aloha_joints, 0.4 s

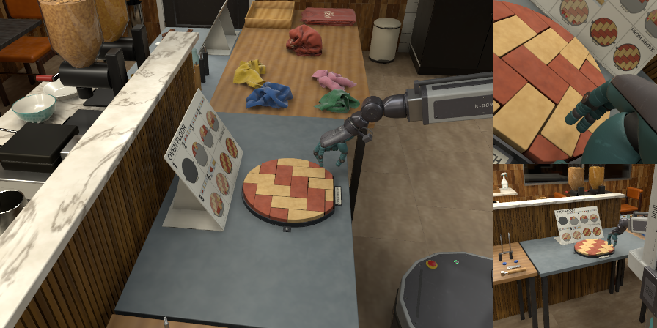R joints -7 76 21 8 -39 -12, 636 103 878, 0 0 -100, 97 26 0, 41, tips 15 20 122, 24 75 123, 6 76 123, -8 30 75, -18 32 68. Torso joints 700. Base. Camera 446 1302 1745, 31 -75 -59, -93 -37 -2
[-0.121, 1.325, 0.021, 0.132, -0.684, -0.212, 0.44, 0.015, 0.020, 0.122, 0.024, 0.075, 0.123, 0.006, 0.076, 0.123, -0.008, 0.030, 0.075, -0.018, 0.032, 0.068, 0.700, 0.000, 0.000, 0.000]

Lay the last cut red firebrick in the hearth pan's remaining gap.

[0.092, 1.418, 0.047, 0.460, -0.918, -0.801, 0.65, 0.015, 0.010, 0.122, 0.024, 0.085, 0.123, 0.006, 0.085, 0.123, -0.008, 0.031, 0.078, -0.018, 0.032, 0.070, 0.700, 0.000, 0.000, 0.000]
